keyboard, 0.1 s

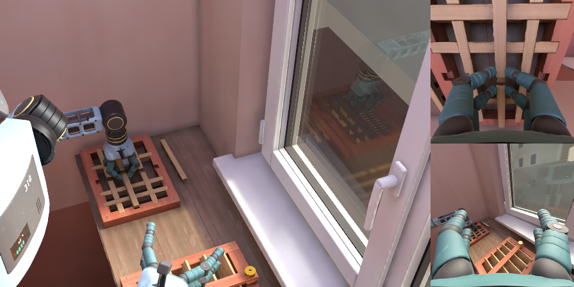R -47 856 656, 31 7 95, 94 13 -32, 112, tips 19 -66 131, 19 66 131, -19 66 131, -19 -66 131. L -261 1252 1240, 2 100 2, -93 2 -36, 9, tips 19 10 130, 19 -15 130, -19 -15 131, -19 11 130. Base. Camera 2076, 1 67 74, 100 -1 0

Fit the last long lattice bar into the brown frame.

L> f2 x9
